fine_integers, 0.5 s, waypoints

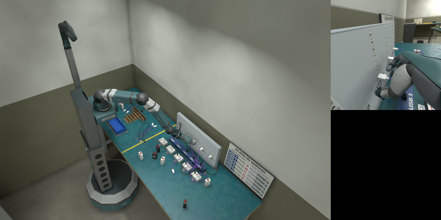R 628 -503 126, 72 1 -69, 5 -100 5, 19, tips 17 24 106, 17 70 108, 6 44 76. Base. Camera -304 -1513 1617, 41 64 -65, 85 -53 1
62754,-50299,12632,28668,1077,12243,1859,1693,2363,10597,1697,7047,10777,604,4397,7562,0,0,0

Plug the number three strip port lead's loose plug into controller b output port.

61520,-50232,15779,28643,950,12228,1817,1687,2356,10597,1674,7067,10832,603,4382,7415,-1,0,2
